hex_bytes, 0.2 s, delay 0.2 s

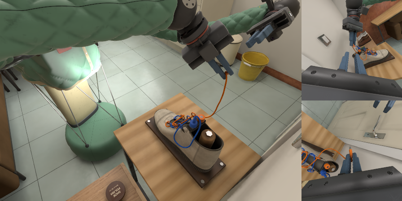R 190 278 354, 67 72 -18, 74 -68 5, 8. L 301 250 464, -70 13 -70, -39 75 53, 19. Camera 582, -3 73 68, 100 4 0

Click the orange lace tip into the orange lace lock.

77E72182C8AB76767BFFF8008007FF800800800D4B
